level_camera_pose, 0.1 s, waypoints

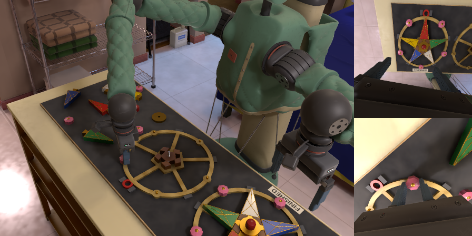R -128 802 778, 0 100 0, -32 0 95, 32. L 297 565 479, 0 100 0, -50 0 87, 110. Camera 842, 4 63 78, 100 -6 0
R468701445500600500468500595032 L574641370500600500450500587110

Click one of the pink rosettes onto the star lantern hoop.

R468701445500600501470499595043 L574641370500600500451500587110
